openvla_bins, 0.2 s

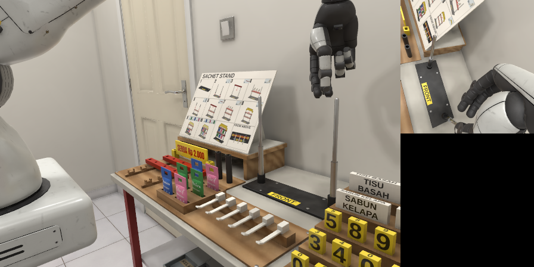R 300 -113 698, -5 98 -19, 28 20 94, 19, tips 22 46 177, 34 87 178, 9 87 178, -14 57 94, -30 55 84. Base. Camera 376, -7 -97 -22

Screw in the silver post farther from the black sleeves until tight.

137 131 116 125 67 114 35 128 128 128 128 128 128 128 128 128 128 128 128 128 128 128 128 128 128
